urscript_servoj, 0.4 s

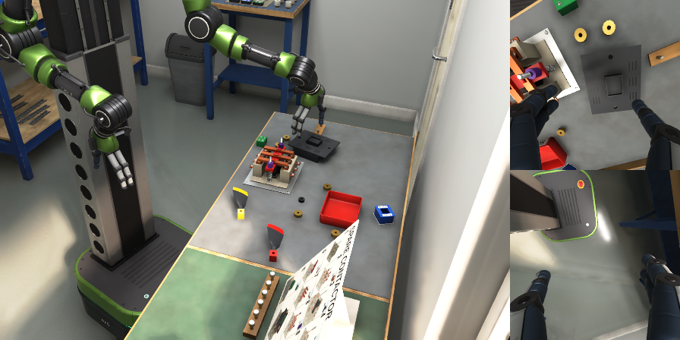R joints -7 -31 106 6 -112 11, 175 -200 889, 4 -2 -100, 100 -5 4, 126, tips 0 -75 146, 12 74 147, -12 74 147. L joints 20 7 70 -38 -60 -107, 476 424 873, -1 -2 -100, 20 98 -2, 108, tips 0 63 146, 12 -62 147, -12 -61 147. Torso joints 841. Base. Camera 1186 -874 1732, -48 66 -58, 80 60 2
servoj([-0.1253, -0.5480, 1.8481, 0.1051, -1.9463, 0.1875]) # right
rq_move(0) # right
set_thumb([0.000, -0.075, 0.146]) # right
set_index([0.012, 0.074, 0.147]) # right
set_middle([-0.012, 0.074, 0.147]) # right
servoj([0.3458, 0.1200, 1.2170, -0.6663, -1.0525, -1.8614]) # left
rq_move(37) # left
set_thumb([0.000, 0.063, 0.146]) # left
set_index([0.012, -0.062, 0.147]) # left
set_middle([-0.012, -0.061, 0.147]) # left
set_torso([0.841])
set_base([0.000, 0.000, 0.0000])

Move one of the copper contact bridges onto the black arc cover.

servoj([-0.1253, -0.5463, 1.8469, 0.1052, -1.9471, 0.1875]) # right
servoj([0.1166, -0.1380, 1.5816, -0.3763, -0.8334, -2.5344]) # left
rq_move(23) # left
set_thumb([0.000, 0.067, 0.145]) # left
set_index([0.012, -0.066, 0.147]) # left
set_middle([-0.012, -0.065, 0.147]) # left
set_base([0.000, 0.000, 0.0001])
